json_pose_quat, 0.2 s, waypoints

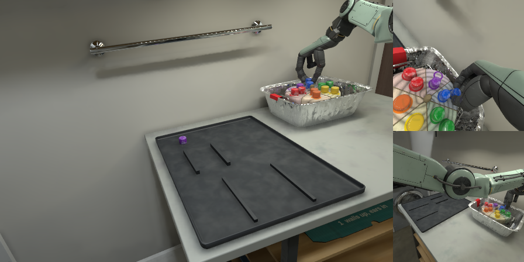R 883 15 118, 0 0 -100, 77 64 0, 18, tips 19 38 148, 31 75 149, 8 75 149, -13 52 68. Camera -122 405 386, 91 7 -41, 3 -99 -10
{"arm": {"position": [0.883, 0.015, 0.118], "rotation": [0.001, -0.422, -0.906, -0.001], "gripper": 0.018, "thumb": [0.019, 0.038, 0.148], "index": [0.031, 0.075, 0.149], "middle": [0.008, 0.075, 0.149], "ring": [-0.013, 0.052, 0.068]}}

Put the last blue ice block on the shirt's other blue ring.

{"arm": {"position": [0.882, 0.016, 0.114], "rotation": [0.000, -0.422, -0.906, -0.001], "gripper": 0.003, "thumb": [0.019, 0.041, 0.148], "index": [0.031, 0.074, 0.149], "middle": [0.008, 0.074, 0.149]}}
